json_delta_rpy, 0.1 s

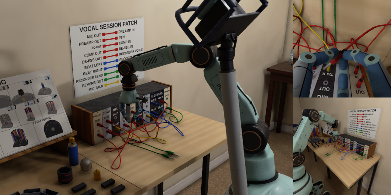R 492 169 144, -1 0 -100, 36 93 0, 5, tips 0 -15 146, 7 6 144, -5 6 143. Base. Camera -596 1187 782, 65 -68 -33, -72 -69 0

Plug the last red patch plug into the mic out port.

{"arm": {"position": {"x": 11.9, "y": -6.7, "z": -4.9}, "rotation": {"roll": 0.1, "pitch": 0.1, "yaw": 8.1}, "grip": 0.15}}
